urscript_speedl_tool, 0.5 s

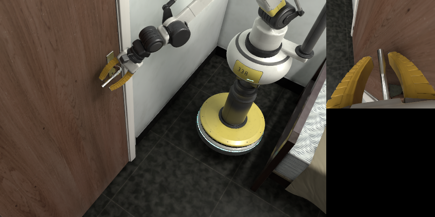R -174 906 784, -66 73 -19, -71 -52 48, 36. Camera 1926, 4 80 59, 100 -5 0

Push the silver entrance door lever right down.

speedl(in_tool([0.000, 0.000, 0.000, 0.00, 0.00, 0.00]), a=5)
rq_move(247)
